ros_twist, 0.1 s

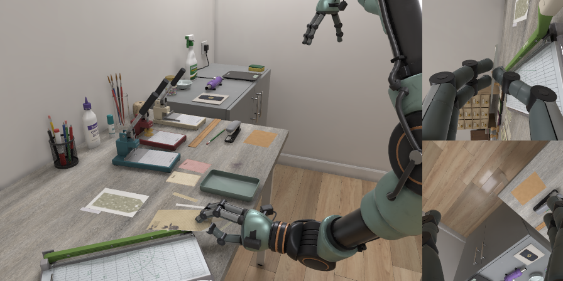R 657 -238 402, 0 0 -100, 0 100 0, 126, tips 0 -75 146, 12 74 147, -12 74 147. L 207 413 126, 74 67 -8, -5 -6 -100, 0, tips 0 8 145, 12 -8 146, -12 -8 146. Camera -319 629 587, 83 -36 -43, -40 -92 0

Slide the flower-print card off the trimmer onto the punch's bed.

right_twist: {linear: {x: 0.000, y: 0.000, z: 0.000}, angular: {x: 0.00, y: 0.00, z: 0.00}}
right_gripper: {position: 0.126}
right_thumb: {thumb_x: 0.000, thumb_y: 0.000, thumb_z: 0.000}
right_index: {index_x: 0.000, index_y: 0.000, index_z: 0.000}
right_middle: {middle_x: 0.000, middle_y: 0.000, middle_z: 0.000}
left_twist: {linear: {x: 0.199, y: 0.042, z: 0.091}, angular: {x: 0.10, y: -0.01, z: 0.08}}
left_gripper: {position: 0.000}
left_thumb: {thumb_x: 0.000, thumb_y: 0.000, thumb_z: 0.000}
left_index: {index_x: 0.000, index_y: 0.000, index_z: 0.000}
left_middle: {middle_x: 0.000, middle_y: 0.000, middle_z: 0.000}
